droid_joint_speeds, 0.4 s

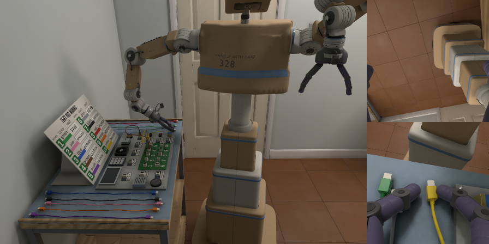R joints -29 76 -41 84 -38 40 55, 6 -385 19, -14 76 -64, 95 28 13, 17, tips 0 -17 146, 0 17 147. L joints 143 35 -122 104 -84 40 -122, 360 303 416, 0 0 -100, 0 -100 0, 126, tips 0 75 146, 0 -74 147. Torso joints 660. Base. Camera 1364 98 772, -86 -26 -45, -27 96 -5

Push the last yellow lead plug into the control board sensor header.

[-0.01, 0.02, 0.01, 0.02, 0.01, 0.00, 0.02, 0.86, 0.000, 0.000, 0.000, 0.000, 0.000, 0.000, 0.00, 0.00, 0.00, 0.00, 0.00, 0.00, 0.00, 0.00, 0.000, 0.000, 0.000, 0.000, 0.000, 0.000, 0.000, 0.000, 0.000, 0.000]
